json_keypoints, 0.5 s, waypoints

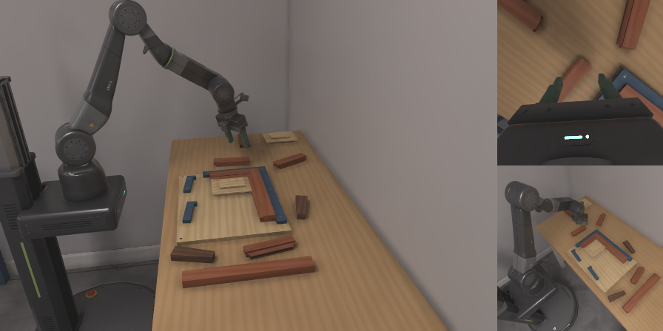R 604 129 98, 24 20 -95, 65 -76 0, 69. Base. Camera 465 -1267 655, 11 90 -43, 99 -14 -3
{"arm": {"points": [574.5, 104.3, 211.4, 574.9, 162.8, 97.5, 632.9, 94.7, 97.9]}, "base": [0.0, 0.0, 0.000]}

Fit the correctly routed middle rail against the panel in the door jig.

{"arm": {"points": [631.6, 248.9, 207.2, 598.6, 299.2, 94.2, 685.1, 276.5, 94.2]}, "base": [0.0, 0.1, 0.000]}
